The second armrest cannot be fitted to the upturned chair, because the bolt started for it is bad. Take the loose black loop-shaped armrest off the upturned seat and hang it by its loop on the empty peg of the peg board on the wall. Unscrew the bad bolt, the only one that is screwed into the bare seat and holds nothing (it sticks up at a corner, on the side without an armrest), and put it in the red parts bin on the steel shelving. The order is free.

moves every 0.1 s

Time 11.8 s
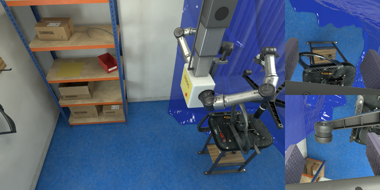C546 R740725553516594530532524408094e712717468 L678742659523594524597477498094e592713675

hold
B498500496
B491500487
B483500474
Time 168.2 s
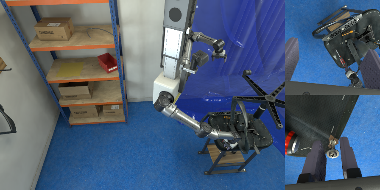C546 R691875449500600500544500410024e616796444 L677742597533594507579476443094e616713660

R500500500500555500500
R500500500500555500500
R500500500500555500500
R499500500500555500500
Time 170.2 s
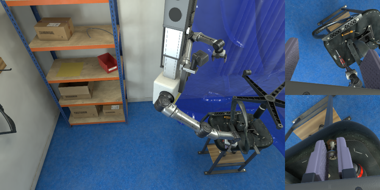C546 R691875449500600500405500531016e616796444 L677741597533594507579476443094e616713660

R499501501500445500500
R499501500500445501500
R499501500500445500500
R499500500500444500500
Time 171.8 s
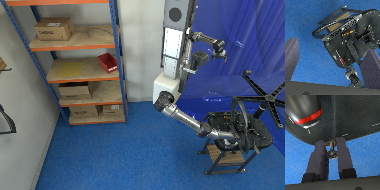C546 R691875449500600500600500499016e616795444 L677741597533594507579476443094e616713660

R499500500500445501500
R499500500500445501500
R499500499500445500500
R499500499500445500500
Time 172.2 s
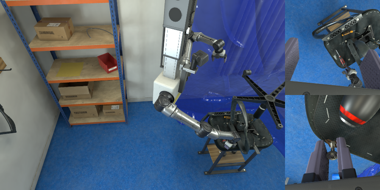C546 R691875449500600500568500573016e616795444 L677742597533594507579476443094e616713660

R500500499500445500500
R500500499500449500500
R500499500500468500500
R500498500
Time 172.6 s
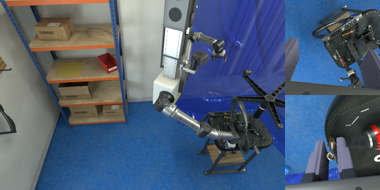C546 R690875449500600500509500600016e616795444 L677742597533594507579476443094e616713660

hold
hold
hold
hold
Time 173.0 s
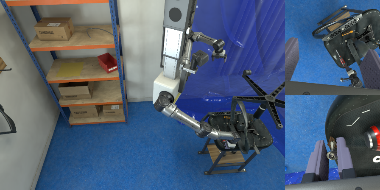C546 R690874449500600500505500600016e616795443 L677742597533594507579476443094e616713660

hold
R500499500500500500510
R500499500500500500508
hold
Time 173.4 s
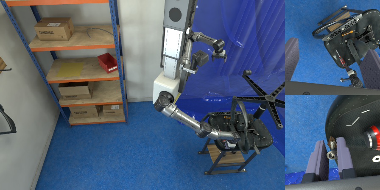C546 R690874449500600501505499600016e616795443 L677742597533594507579476443094e616713660

hold
R501500500
hold
R500500500500503500500
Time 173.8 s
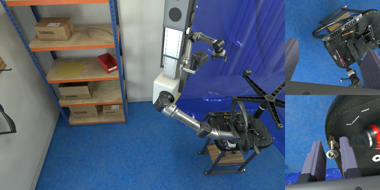C546 R691874449500600500506500600024e616795444 L677742597533594507579476443094e616713660

R499500500500523500500
R500500500499544500500
R500501500499553500500
R500501500500554500500
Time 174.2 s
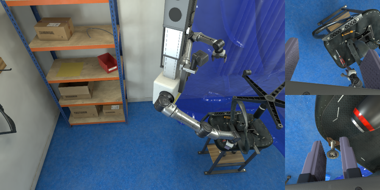C546 R691874449500600500564500577024e616795444 L677742597533594507579476443094e616713660

R500500500500555500500
R500500500500556500500
R500500500500555499500
R500500500500555500500
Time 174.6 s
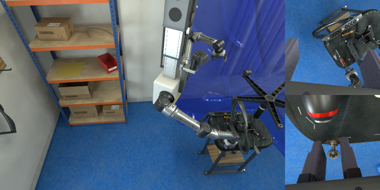C546 R691874449500600500599500514024e616795443 L677742597533594507579476443094e616713660

R500500500500555500500
R500500501500555500500
R500500500500555500500
R500500499500555500500
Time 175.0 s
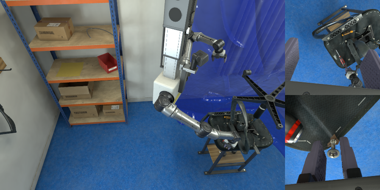C546 R691874449500600500577500436024e616795444 L677742597533594507579476443094e616713660

R500501500500555500500
R500501500500555500500
R500500500500554500500
R500500500500555500500
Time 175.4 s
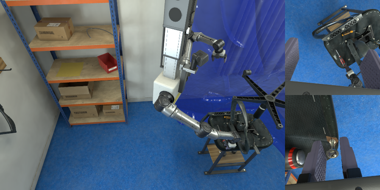C546 R691874449500600500495500400024e616796444 L677742597533594507579476443094e616713660

R500500500500555500500
R500500500500555500500
R500500500500555500500
R499501500500555500500
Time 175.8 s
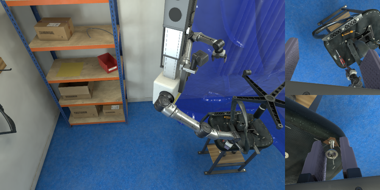C546 R691874449500600501422500437024e616796443 L677742597533594507579476443094e616713660

R499501500500555500500
R500500500500555500500
R501500501500555500500
R500500501500554501500
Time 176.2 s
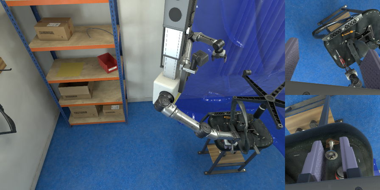C546 R691875449500600500401500515024e615796443 L677742597533594507579476443094e616713660

R500500500500555501500
R500500500500555500489
R500500500500555500500
R500500499500547500500
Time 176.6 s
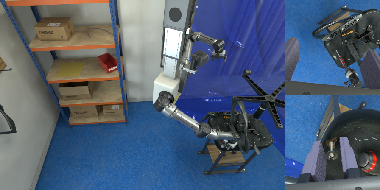C546 R690875449500600500443500582023e615797444 L677742597533594507579476443094e616713660

R500500500500509500500
R500500500500468500500
R499500501500448500500
R499500501500444500500
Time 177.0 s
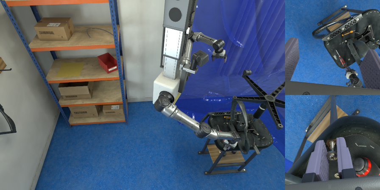C546 R690875449500600500413500549016e615797443 L677742597533594507579476443094e616713660

R500500501500444500496
R500500501500445500500
R499500501500446500500
R499500500500445500500
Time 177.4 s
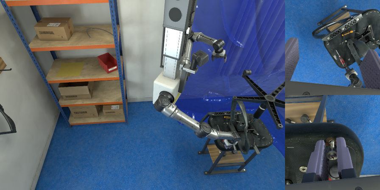C546 R690874449500600500405500469016e615796444 L677742597533594507579476443094e616713660

R500500499500445500500
R500500499500445500500
R500500500500445500500
R500500500500445500500
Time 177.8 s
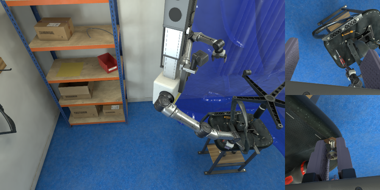C546 R690874449500600500459500409015e616796444 L677742597533594507579476443094e616713660

R500500500500445500500
R500500500500445500500
R500500500500445500500
R500500500500445500500
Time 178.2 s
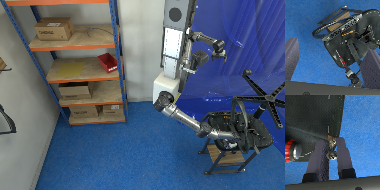C546 R691874449500600500531500405015e616796444 L677742597533594507579476443094e616713660

R500500500500445500500
R500500500501445500500
R500500500501445500500
R500500500500445500500
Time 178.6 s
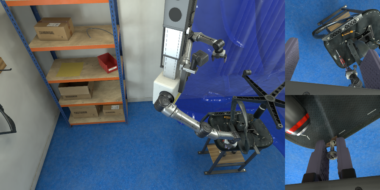C546 R691874449500600500595500468015e616796444 L677742597533594507579476443094e616713660

R499500500500445500500
R499500500500445500500
R499500499500446500500
R500500499500446500500
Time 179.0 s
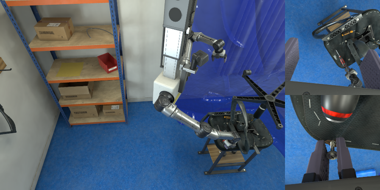C546 R691874449500600500587500549015e616795443 L677742597533594507579476443094e616713660

R500500499500445500500
R500500500500445500500
R500500500499445500500
R500500500499448500500
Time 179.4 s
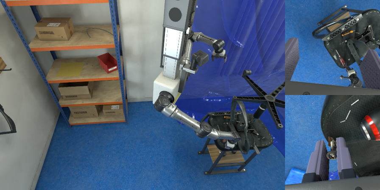C546 R691874449500600500523500597015e616795443 L677742597533594507579476443094e616713660

R499498500500468500500
R499497500500489500500
hold
hold
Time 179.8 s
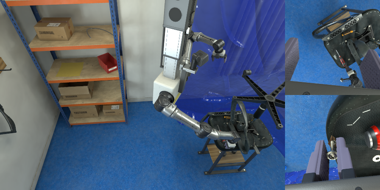C546 R690874449500600500505500600015e616795442 L677742597533594507579476443094e616713660

hold
hold
R500497500 L502505501500498499500
R500493500 L505512502500496498500
R500487500 L509523503499492497500
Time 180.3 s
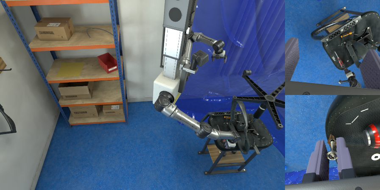C546 R690873449500600500505500600015e616794441 L678743597534594507579476444094e616714660

R500482499 L513532504498488496500
R497478495500503500500 L516540505498486495500
R494477491500506499500 L517544506498484494500
R489480485500510498500 L518546505498483493500
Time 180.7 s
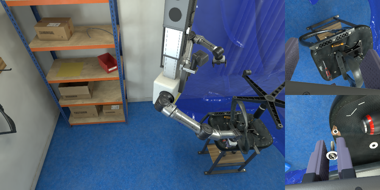C546 R689863447501600499509501600015e614788434 L685761600539591512587468464094e620717661

R486484480499514497500 L518546505497483493500
R483486477498516497500e482484469 L517544505496484492500
R481487475499518497500e482484470 L517543505496485492500
R481487474499518497500e480487472 L517542504496485492500
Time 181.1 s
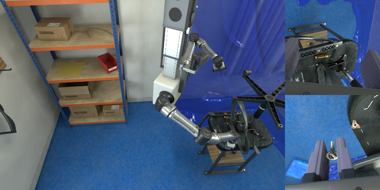C546 R682857438505600497533501594015e606781420 L693780602545587518589456488094e628723661

R481488474498518497500 L516540504496484491500
R481487474498518496500 L515538503495485491500
R481488474499518496500 L515536502494486491500
R481487474499518497500 L514534501493486490500
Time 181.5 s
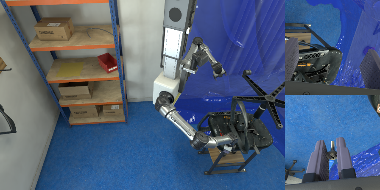C546 R674851426510599492557501582015e596776409 L699798603552583522583445511094e638734661

R481487474498518497500 L513532501492486489500
R480488474498518497500 L512529500492487489500
R480488474498518497500 L511527499491488490500
R481487474499518496500 L510524498490489490500
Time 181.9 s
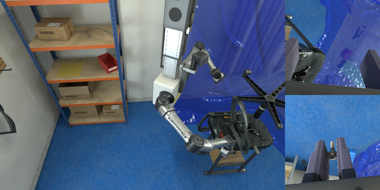C546 R665846415511598486578500563015e585772401 L705811603560576523568436534094e644745661

R481487474499518496500 L509521497490489489500
R481487474498518497500 L508517495489490489500
R481487474498518497500 L507514494488491489500
R480487474498518496500 L506511495488492489500
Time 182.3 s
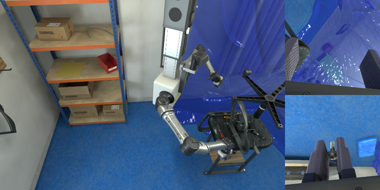C546 R657840403513597481592496539015e575769395 L709819601569569521550433555094e646754660

R480488474498518496500 L505509494488492489500
R480488474499518497500 L504507493487493489500
R481488474499518496500 L503505492487494489500
R481489474499518495500e479493493 L502503491487494489500
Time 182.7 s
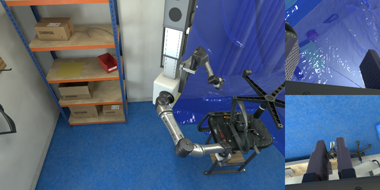C546 R648834392512596475599491513015e565767391 L711822598578560516533438572094e648758659

R481490474499517494500 L501502490486494490500
R481491474499517493500 L501501490486495490500
R481492475500517492500 L500499490486495490500
R481492475500516492500 L500497489485496490500
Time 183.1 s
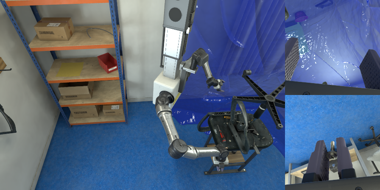C546 R640830380515594471597480487015e554765388 L711822594586550511517452586094e649763659

R482493476500515492500 L500497489486496491500
R489496485500509495500 L500498493491498494500
hold
L500499501500500500500
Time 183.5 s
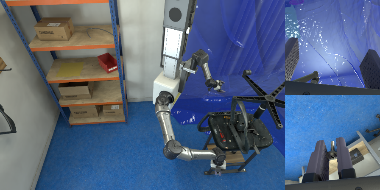C546 R634828374518593469593473473015e547765387 L711821591590543507510463592094e650765658

hold
R498500498500501500500 L500500499499500500500
R491497489500507496500 L499498494494499496500
R485494479500514493500 L498496489488497492500
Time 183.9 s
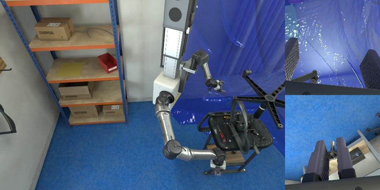C546 R633828372519593468591471469015e545765387 L711821590591542507509466594094e650766658

R480492474500516492500 L497495485484496491500
R480492473500516491500 L497494484484497491500
R481492474500516491500 L497492485484497491500
R481493474500517491500 L497492484483497492500
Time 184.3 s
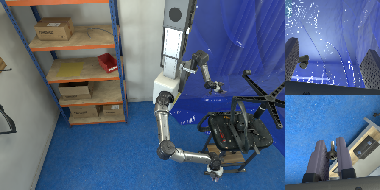C546 R626825362522591464578461451015e535765386 L710819584595532503502486599094e651773656

R481492474500517491500 L496492482483497492500
R481492474500516492500 L495492481483498492500
R481492474500516492500 L494492480484498493500
R481492474500516491500 L494492479484498493500
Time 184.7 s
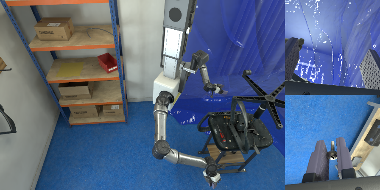C546 R617821350523588458558453433015e527764387 L708815576598521500497512599094e653782653

R480492474500516491500 L494492477483498493500
R480492474500516492500 L493492475482498494500
R480492474500517492500 L492492472482498495500
R481493475500516491500 L492493469483498496500e507537474
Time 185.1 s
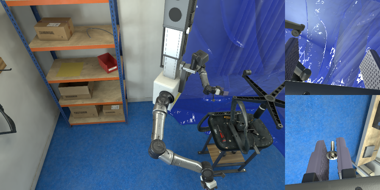C546 R608818338523584452529447421015e521764388 L704811564599511499496541591094e654796646

R482493477500514492500e491496501 L491494465483498497500e508539468
R485494481500512494500 L489495462482498497500e506541462
R490495485500509495500 L488496459482498499500e504542455
R494498491500506497500 L488498456483497500500e503542448
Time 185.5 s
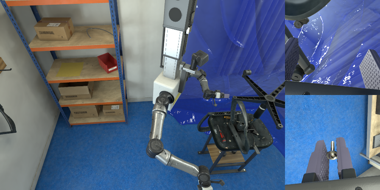C546 R602815330522582448510445417015e518763388 L700809550600507500496561579094e657814629

R497499497 L488499453484497501500e501539441
L487500450484497503500e493541436
R500500500500500500500 L486501449484497504500e478545431
L485502450485496504500e465545428
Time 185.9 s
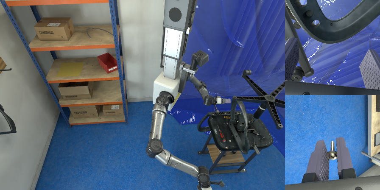C546 R601815328522582447506445417015e518763388 L695808529599510503490579561094e653833601

L487503451485496504500e465534430
L492503452487497504500e470522436
L503502458490497504500e478511446
L513501465493498503500
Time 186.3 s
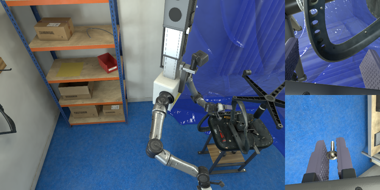C546 R600815328522582447506445417015e518763388 L691810508598518506481589542094e640843573

L521500474496499501500
L525500482498500500500
L521500489
L514500494
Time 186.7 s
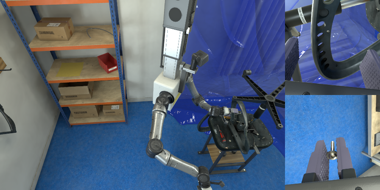C546 R601815328522582447506445417015e518763388 L700810497598520507479591537094e642841564

L506501497
hold
hold
hold
hold
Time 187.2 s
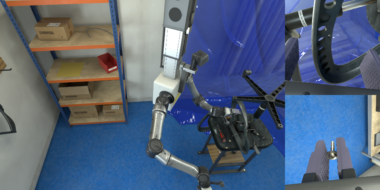C546 R600815328522582447506445417015e518763388 L702810496598520507479591537094e643840563

R502499500
R505496501
R510492502499499500500
R516488503499498500500
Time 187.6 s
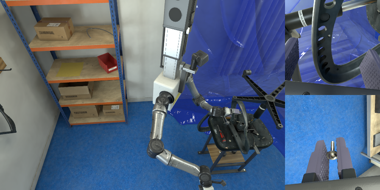C546 R603813329522582447507444417015e519763388 L702810496598520507479591537094e643840563

R521483504498498500500
R526479506498497499500
R532475508497496499500e519500497 Le500500500
R536470511497496499500e523501498
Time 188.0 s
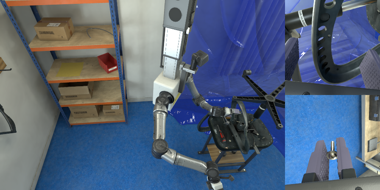C546 R616803332526579445510441420015e526762387 L702810496598520507479591537094e643840563

R540466515496495499500e527498498
R544459518495493499500e529495498
R548454522494491498500e532495499
R551447528492489497500e534495501
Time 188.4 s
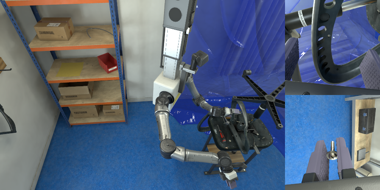C546 R636784341535574442518434427015e539761386 L702810496598520507479591537094e643841563

R554438536491486496500e537492503 Le503497502
R556429545489481495500e539491504
R552425550487477492500e534491506 Le500498501
R543429550486475490500e525495505
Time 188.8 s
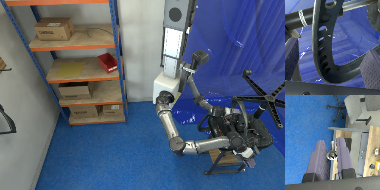C546 R659753361558559445530421447015e555757388 L702810496598520507479591537094e643839564

R531436546486473489500e519502504 Le501504499
R523443541488473487500e513506503
R516452536490473487500e510512502
R510457531492473487500e510513502
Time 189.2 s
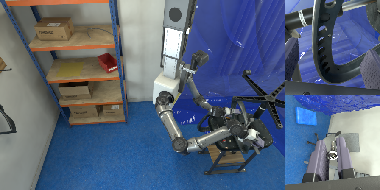C546 R668728378586538466530408474015e562759390 L702810496598520507479591537094e643840564

R507464527494474487500e511517504
R504468524495474486500e515519505 L500500500
R502470522497475486500e517520507
R500474520498474486500e523521510
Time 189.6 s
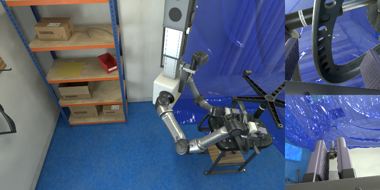C546 R669716388598520496519403488015e568766392 L702810496598520507479591537094e643840564

R498475520499473486500e528518513
R496475519501472486500e532513516
R494476518502470485500e537509520
R491475517504467485500e543502526
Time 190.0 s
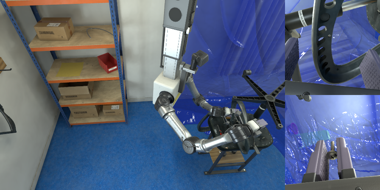C546 R667704397590495544499400491015e582772399 L702810496598520507479591537094e643840564

R489476516507465485500e544492528
R488477515508464485500e538482526
R486480512509466487500e532476523
R485482509510467490500e527472522
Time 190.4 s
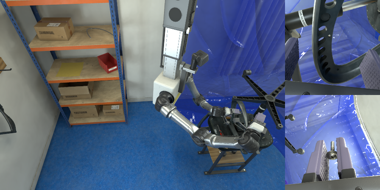C546 R661694402552471580487404473015e599766410 L702810496598520507479591537094e643840564

R485484507511468492500e521471520
R485486505512468493500e517470518
R484487502513467495500e512471517
R483490499515465497500e510476516
